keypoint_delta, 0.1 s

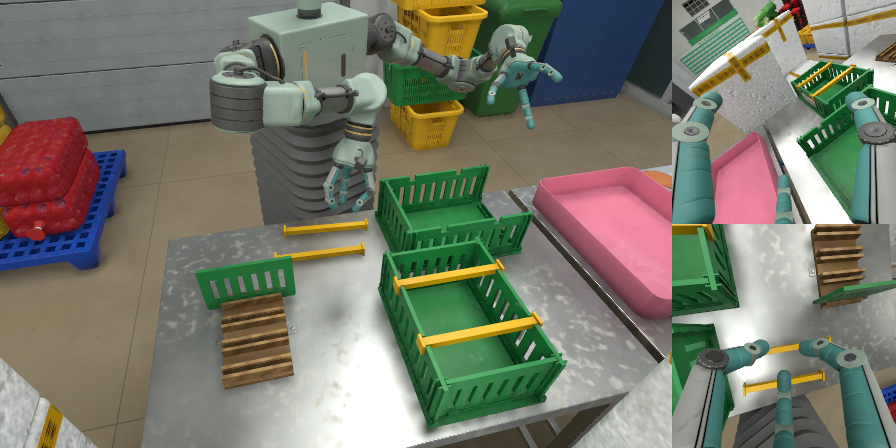R 16 574 715, -18 92 -34, -90 -1 44, 39, tips 0 -28 146, 24 14 146, -24 14 147. L 450 419 905, -7 29 -96, -100 -2 6, 142, tips 0 82 147, 71 -41 147, -71 -41 147. Base. Camera 776, 0 67 75, 100 1 0

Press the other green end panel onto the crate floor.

R452496452466498494480498530t500500500i500500500m500500500 L500500500500500500500500500 B500500500
